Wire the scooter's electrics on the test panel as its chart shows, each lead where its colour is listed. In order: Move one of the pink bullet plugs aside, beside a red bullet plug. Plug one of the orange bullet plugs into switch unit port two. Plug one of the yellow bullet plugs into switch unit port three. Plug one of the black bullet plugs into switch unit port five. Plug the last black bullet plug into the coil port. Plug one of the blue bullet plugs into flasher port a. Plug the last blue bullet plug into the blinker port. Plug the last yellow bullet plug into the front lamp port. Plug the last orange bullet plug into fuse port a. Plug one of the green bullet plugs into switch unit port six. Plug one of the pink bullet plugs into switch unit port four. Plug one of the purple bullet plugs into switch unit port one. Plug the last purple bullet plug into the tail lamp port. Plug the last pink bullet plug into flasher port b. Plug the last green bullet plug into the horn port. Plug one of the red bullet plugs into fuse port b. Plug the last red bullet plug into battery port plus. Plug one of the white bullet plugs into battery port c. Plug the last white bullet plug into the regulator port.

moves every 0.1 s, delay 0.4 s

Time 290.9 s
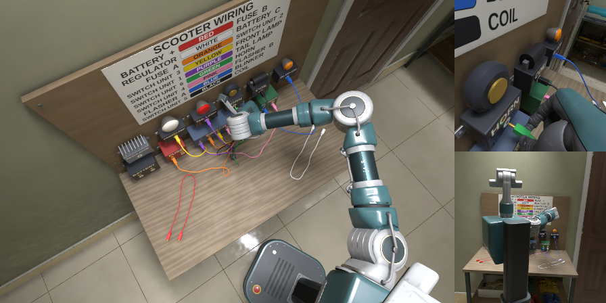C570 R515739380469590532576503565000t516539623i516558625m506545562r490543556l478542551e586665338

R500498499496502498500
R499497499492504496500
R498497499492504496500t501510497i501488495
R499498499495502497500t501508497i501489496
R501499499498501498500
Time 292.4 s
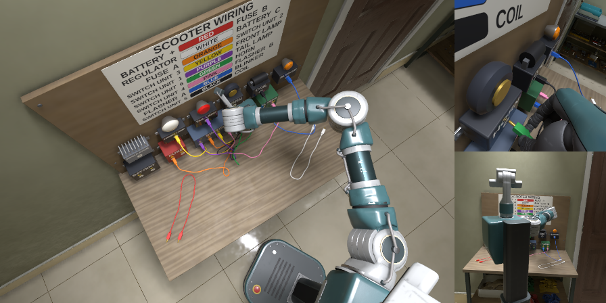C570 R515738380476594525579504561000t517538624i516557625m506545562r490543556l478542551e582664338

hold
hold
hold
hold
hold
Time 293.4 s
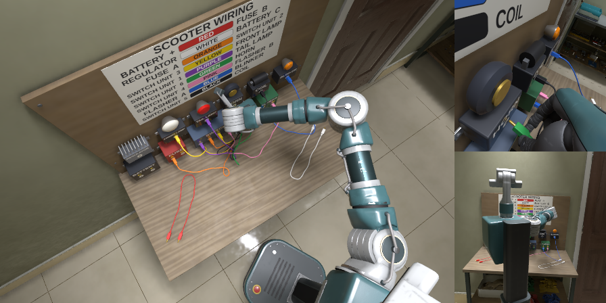C570 R515738380476594525579504561000t517538624i516557625m506545562r490543556l478542551e582664338

hold
hold
hold
hold
hold
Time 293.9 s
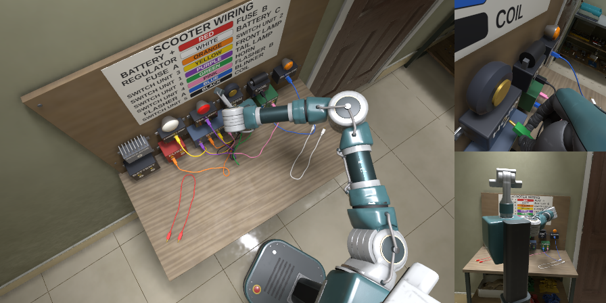C570 R515738380476594525579504561000t517538623i516557625m506545562r490543556l478542551e582664338

hold
Rt500509497
hold
hold
hold
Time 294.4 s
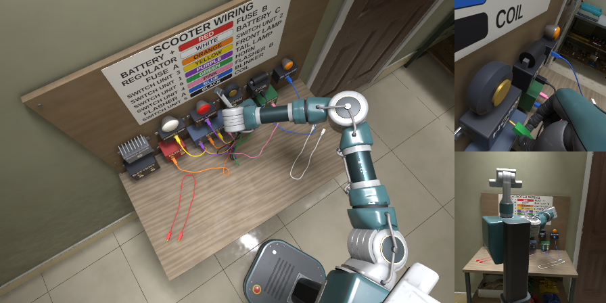C570 R515738380476594525579504561000t517538623i516557625m506545562r490543556l478542551e582664338

hold
hold
hold
hold
hold
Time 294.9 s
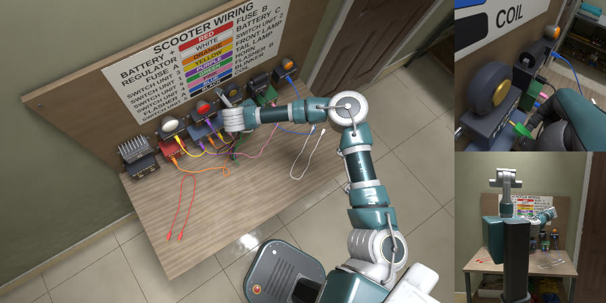C570 R515738380476594525579504561000t516538623i516557625m506545562r490543556l478542551e582664338

hold
hold
hold
hold
hold
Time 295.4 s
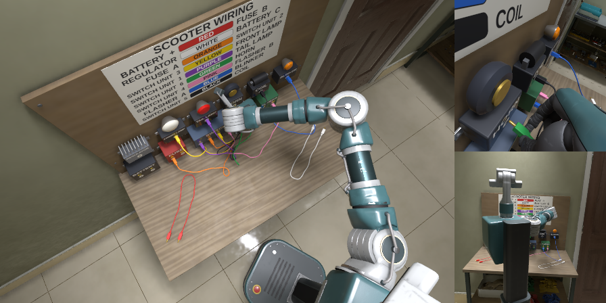C570 R515738380476594525579504561000t516538623i516557625m506545562r490543556l478542551e582664338

hold
hold
hold
hold
hold
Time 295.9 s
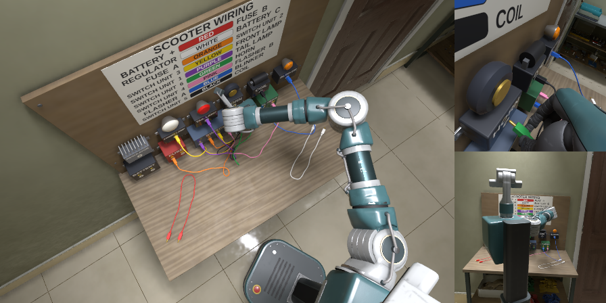C570 R515738380476594525579504561000t516538623i516557625m506545562r490543556l478542551e582664338

hold
hold
hold
hold
hold
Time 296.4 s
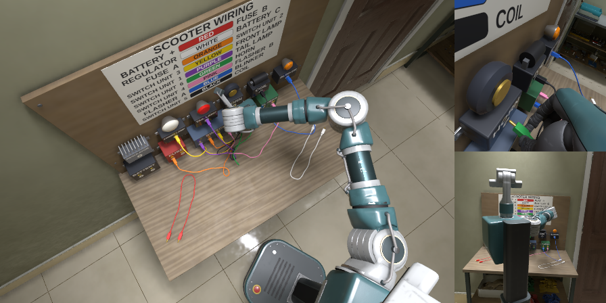C570 R515738380476594525579504561000t516538623i516557625m506545562r490543556l478542551e582664338

hold
hold
hold
hold
hold
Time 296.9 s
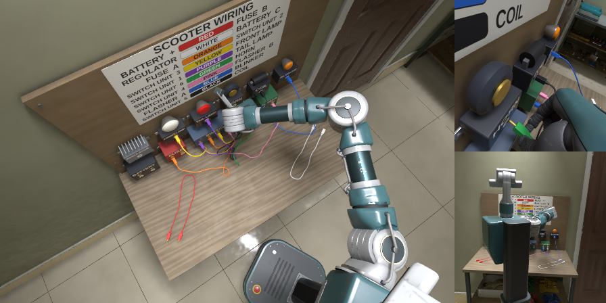C570 R515738380476594525579504561000t516538623i516557625m506545562r490543556l478542551e582664338

hold
hold
hold
hold
hold
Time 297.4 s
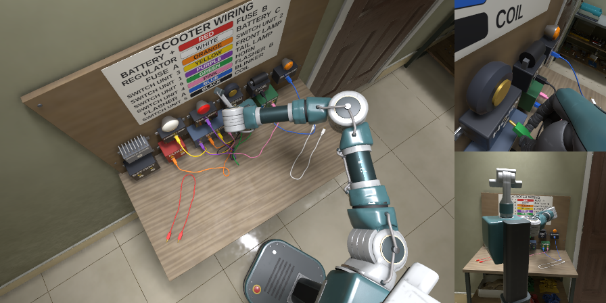C570 R515738380476594525579504561000t516538623i516557625m506545562r490543556l478542551e582664338

hold
hold
hold
hold
hold
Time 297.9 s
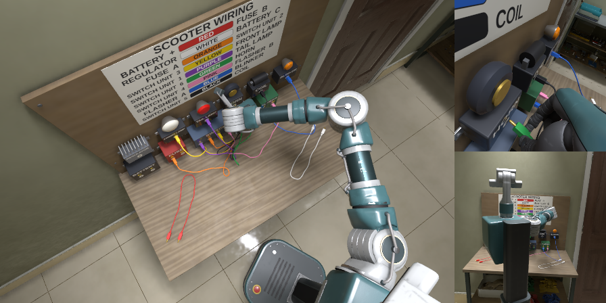C570 R515738380476594525579504561000t516538623i516557625m506545562r490543556l478542551e582664338

hold
hold
hold
hold
hold
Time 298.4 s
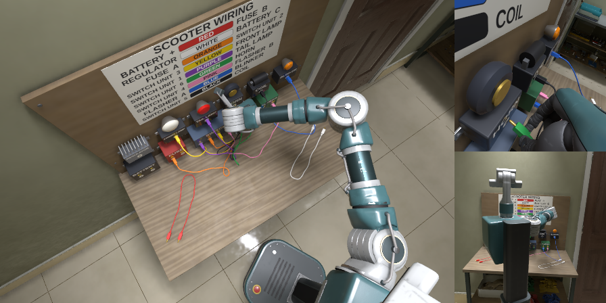C570 R515738380476594525579504561000t516538623i516557625m506545562r490543556l478542551e582664338

hold
hold
hold
hold
hold
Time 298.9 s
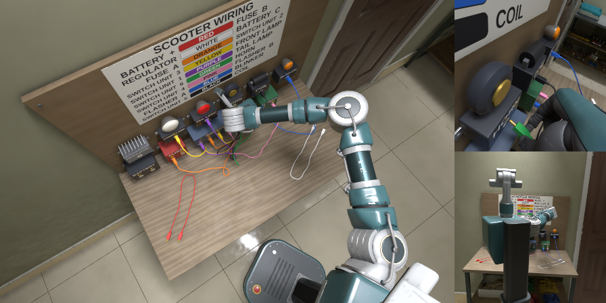C570 R515738380476594525579504561000t516538623i516557625m506545562r490543556l478542551e582664338

hold
hold
hold
hold
hold
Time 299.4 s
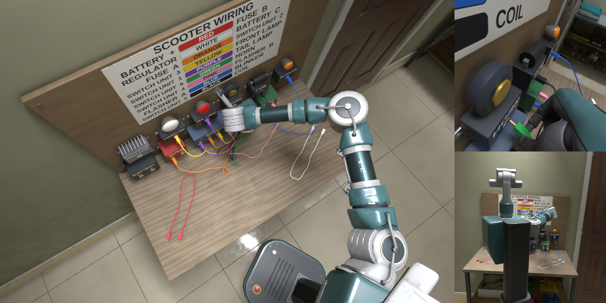C570 R515738380476594525579504561000t516538623i516557625m506545562r490543556l478542551e582664338

hold
hold
hold
hold
hold
Rt502509497
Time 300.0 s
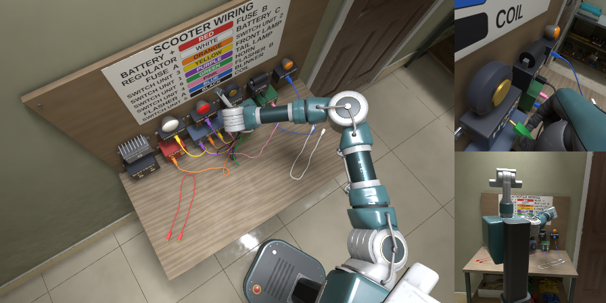C570 R515738380476594525579504561000t516538623i516557625m506545562r490543556l478542551e582664338

hold
hold
hold
hold
hold
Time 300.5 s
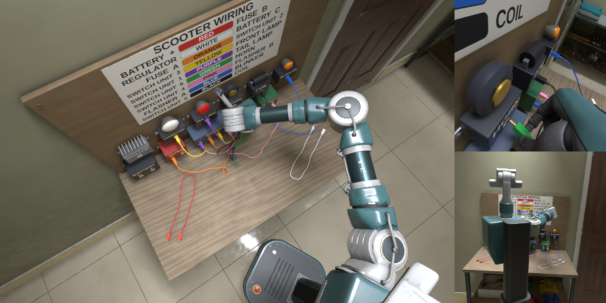C570 R515738380476594525579504561000t517538623i516557625m506545562r490543556l478542551e582664338

hold
hold
hold
hold
hold
hold
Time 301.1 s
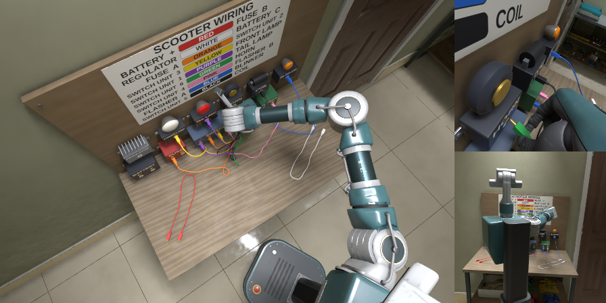C570 R515738380476594525579504561000t517538624i516557625m506545562r490543556l478542551e582664338

hold
hold
hold
hold
hold
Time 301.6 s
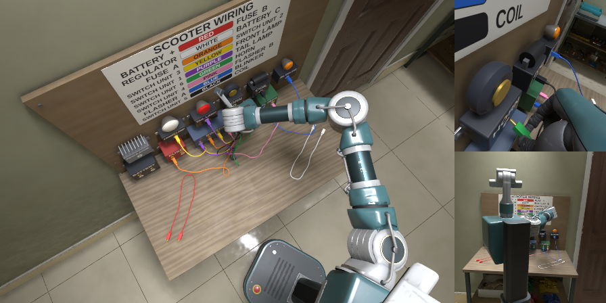C570 R515738380476594525579504561000t517537624i516557625m506545562r490543556l478542551e582664338

hold
hold
hold
hold
hold
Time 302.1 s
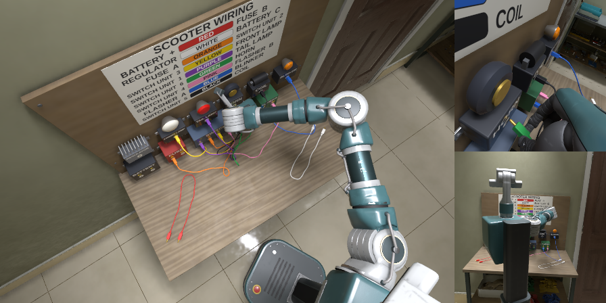C570 R515738380476594525579504561000t517537624i516557625m506545562r490543556l478542551e582664338

hold
hold
hold
hold
hold
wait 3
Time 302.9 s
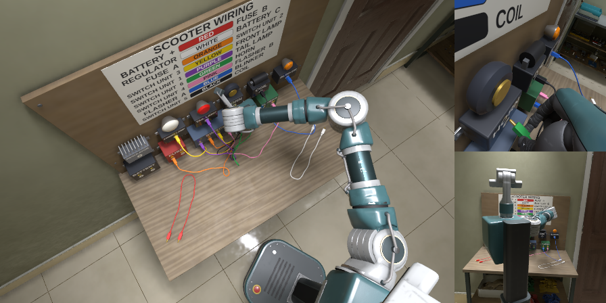C570 R515738380476594525579504561000t517537624i516557625m506545562r490543556l478542551e582664338

hold
hold
hold
hold
hold
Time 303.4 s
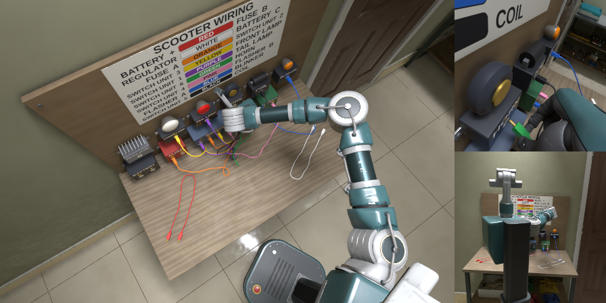C570 R515738380476594525579504561000t517536624i516558625m506545562r490543556l478542551e582664338

hold
hold
hold
Rt500512496
hold
hold
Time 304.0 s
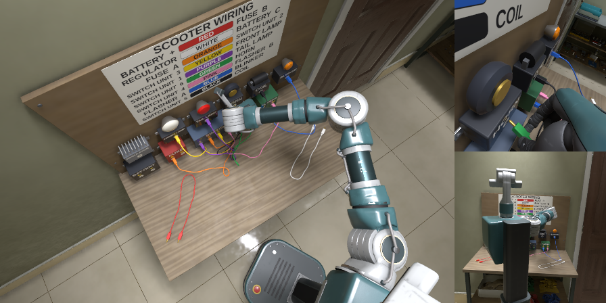C570 R515738380476594525579504561001t517536624i516558625m506545562r490543556l478542551e582664338

hold
hold
hold
hold
hold
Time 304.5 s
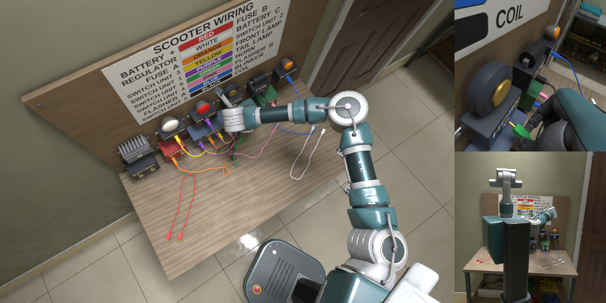C570 R515738380476594525579504561000t515536624i516558626m506545562r490543556l478542551e582664338

hold
hold
Rt503511497
hold
hold
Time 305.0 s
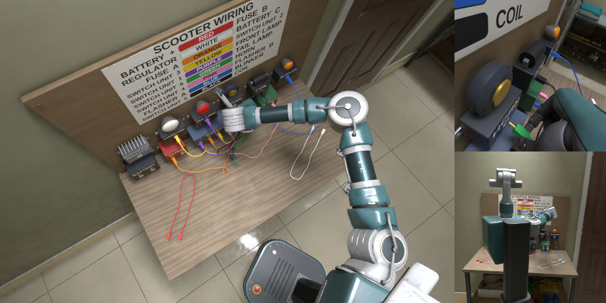C570 R515738380476594525579504561000t515536624i516558625m506545562r490543556l478542551e582664338

hold
hold
hold
hold
hold
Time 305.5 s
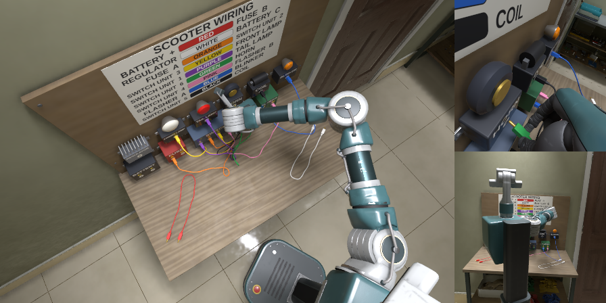C570 R515738380476594525579504561001t516536624i516558625m506545562r490543556l478542551e582664338

hold
hold
hold
hold
hold
hold
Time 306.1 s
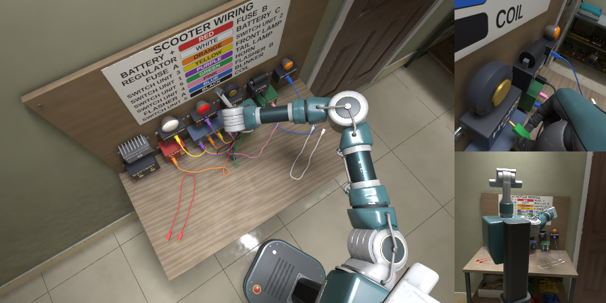C570 R515738380476594525579504561001t517536624i516558625m506545562r490543556l478542551e582664338

hold
hold
hold
R501501499500497500500
R502504499500494500500
R502504500500494500500
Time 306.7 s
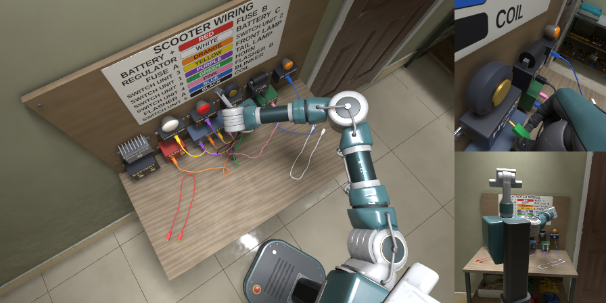C570 R515738380476594525579504561001t517536624i516558625m506545562r490543556l478542551e582664338

R502503500500496500500
hold
hold
hold
R500499500
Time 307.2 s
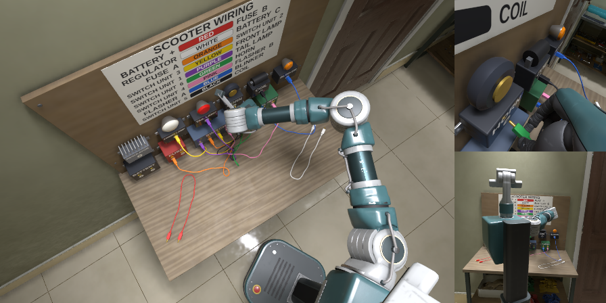C570 R515740380474594523575505566001t517536624i516558625m506545562r490543556l478542551e585665338

R499499501
R498498501
R498498501
R499498501
hold
hold
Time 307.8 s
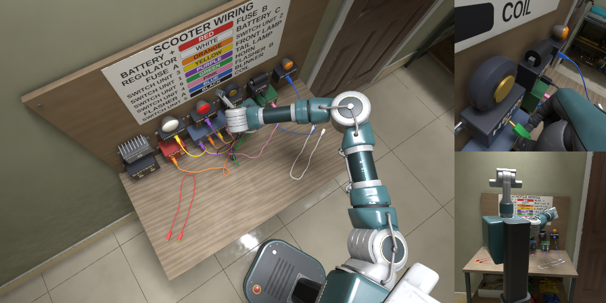C570 R515740381474594522574505567001t517536624i516558625m506545562r490543556l478542551e584665338

Rt502515495i502486495
Rt502519493i503483493
R500497499t503522491i504480491
R499496500t503524490i504478490
R499494500503500502500t504526488i504475488
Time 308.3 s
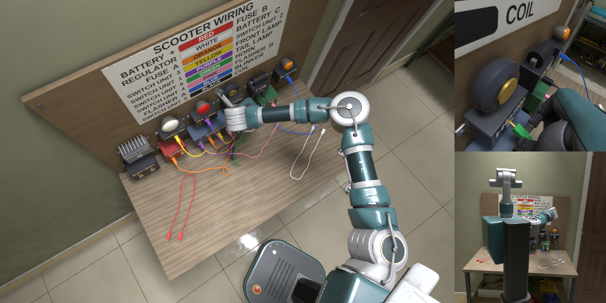C570 R514740381474594522575505567001t516536624i516558625m506545562r490543556l478542551e584665338

R498494500506499504500t503524489i502474487
R499496499508499505500
R500497499510500506500t504524490i504474488
R500498499511500507500
R500498498511500507500
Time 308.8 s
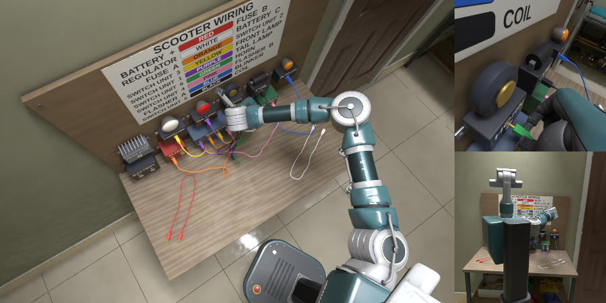C570 R514739382472593526574504567000t516538624i516559625m506545562r490543556l478542551e585665338

hold
R498497499504500502500
hold
hold
R496498500500501501500
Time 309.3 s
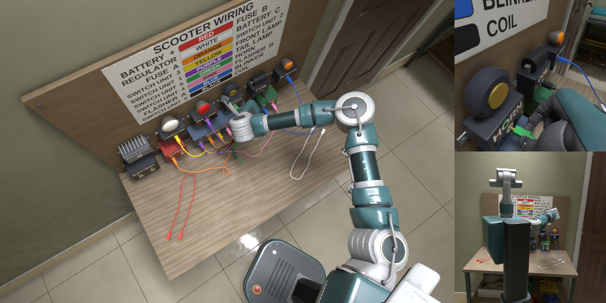C570 R515738382464585539574500567000t516538624i517559626m506545562r490543556l478542551e588666338

R493498501500503501500
R492498502501504501500t506524489i504474488
R492498502501505501500
R494498503
hold
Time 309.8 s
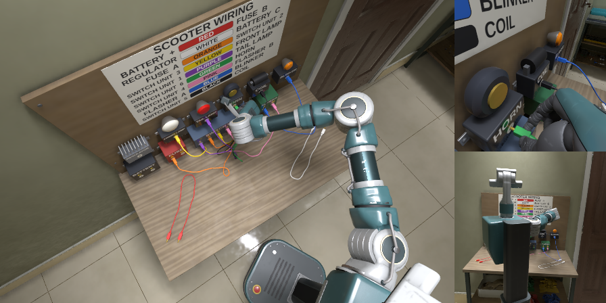C570 R514738382465585540576500565000t516538624i517559626m506545562r490543556l478542551e586666338

hold
R496498502
R496498502501500500500
R496498503
R496498503501501501500
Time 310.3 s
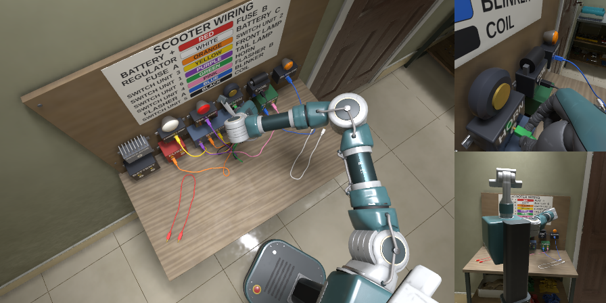C570 R513738382467585542579500561000t516538624i516559625m506545562r490543556l478542551e583666338

R495498504501502501500
R494498504501502501500
hold
R495498504
R496498502501500501500
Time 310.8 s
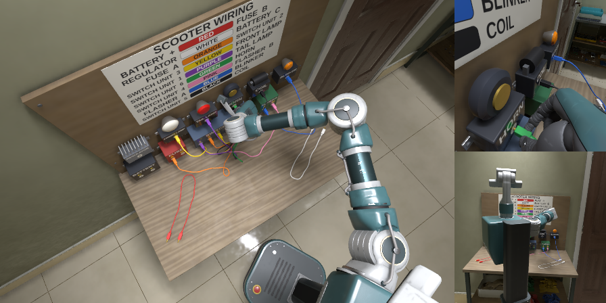C570 R513738383469585543580500559000t515538624i516559625m506545562r490543556l478542551e582666338

hold
hold
R499498500500500500500t505518493i504480492
R501499499t502506498i501493498
Rt500499500i500501500
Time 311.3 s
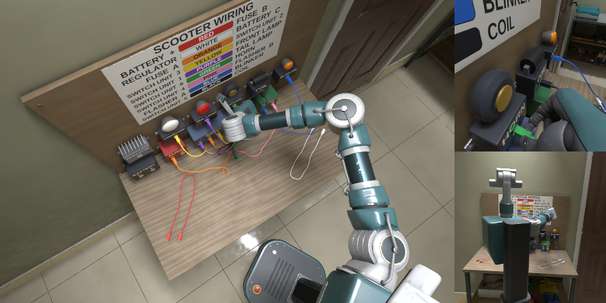C570 R512738383469585543581500559000t516538623i516559625m506545562r490543556l478542551e581667338

Rt499499500i499501500
Rt500498500i500501500
R502497497t500498500i500501500
R507491487t500494500i499505499m500500502r500499501l500499501e507493500
R514486475t500488500i499511499m500497504r500500503
R523487460t500488501m500500505r500499504l501498505
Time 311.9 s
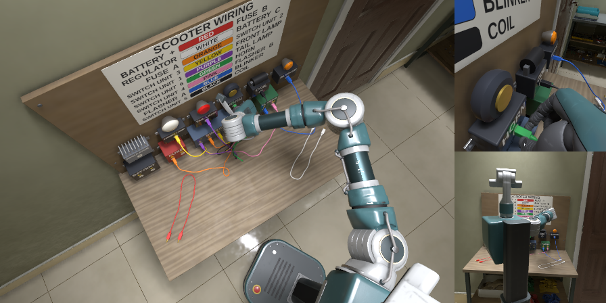C570 R512738383469585543581500559002t515536624i516562626m506545562r490543556l478542551e581666338

R530492450i500506500m500498505r500498507l501499503
R532500444m500500506l501499506
R531505444m500500506r500499504
R525507455t500499500m500501505r500500502l500499504
R517505469r500500502l500500502
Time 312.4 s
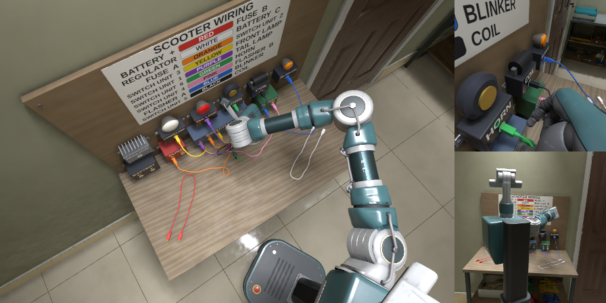C570 R521734369468584543581500559020t515523624i515573625m506544567r490541561l478540555e591664338

R508503484
hold
hold
hold
B501501500
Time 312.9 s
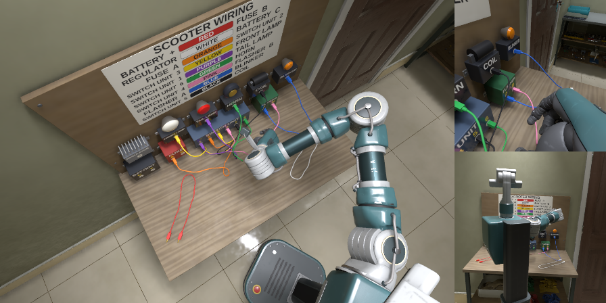C570 R531736350468584544581500559021t515522625i515573625m506543574r490540566l478539559e596666338

B504507500
B510518500
B518531500
B525543500
R498499497 B530551500
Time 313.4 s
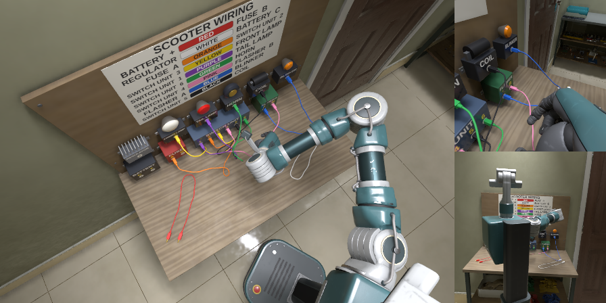C570 R531736350469585543581500559021t515522625i515573625m506543574r490540566l478539560e595666338

B532555501
B532555501
B530551500
B526544499
B520534500
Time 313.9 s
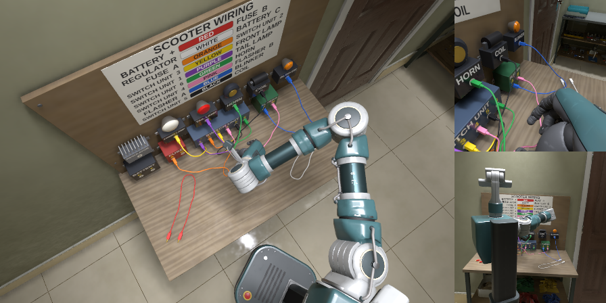C570 R509736337469585543581500559021t515522625i515573625m506543574r490540566l478539560e573666325

B513523500
hold
hold
hold
hold
